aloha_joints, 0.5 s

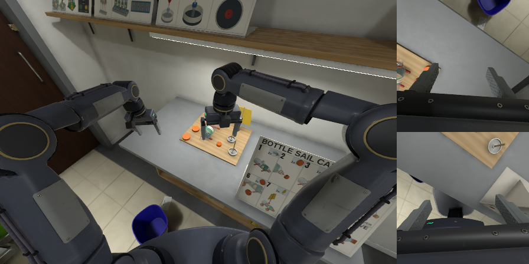R joints 6 19 38 90 -29 87 37, 424 -137 268, 0 0 -100, 0 -100 0, 110. L joints -8 32 5 77 -18 70 7, 546 153 193, 8 -12 -99, 17 98 -11, 82. Torso joints 511. Base. Camera 53 -10 676, 69 -9 -72, -12 -99 0
[-0.131, 0.564, 0.092, 1.344, -0.307, 1.221, 0.128, 0.75, 0.104, 0.336, 0.670, 1.562, -0.502, 1.520, 0.637, 1.00, 0.511, 0.000, 0.000, 0.000]

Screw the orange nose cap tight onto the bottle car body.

[-0.198, 0.792, 0.178, 1.188, -0.276, 1.070, 0.058, 0.75, 0.105, 0.335, 0.670, 1.563, -0.502, 1.521, 0.637, 1.00, 0.511, 0.000, 0.000, 0.000]
